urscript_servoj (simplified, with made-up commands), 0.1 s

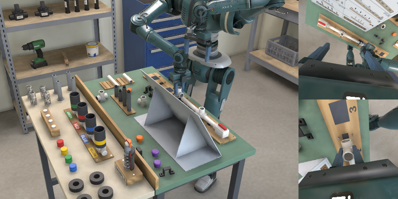R joints 77 -3 -113 94 -105 70 28, 307 82 52, 0 -1 -100, -97 26 0, 28. L joints -34 130 44 118 120 -77 50, 383 242 344, 0 0 -100, 0 -100 0, 110. Torso joints 489. Base. Camera 1554 1145 997, -59 -61 -52, -72 69 1
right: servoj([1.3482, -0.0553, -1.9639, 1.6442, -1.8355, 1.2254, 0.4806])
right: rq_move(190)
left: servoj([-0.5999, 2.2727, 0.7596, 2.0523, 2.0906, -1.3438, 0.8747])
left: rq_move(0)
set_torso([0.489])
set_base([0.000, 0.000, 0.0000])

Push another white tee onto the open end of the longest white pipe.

right: servoj([1.3371, -0.0651, -1.9692, 1.6245, -1.8403, 1.2198, 0.4756])
right: rq_move(254)
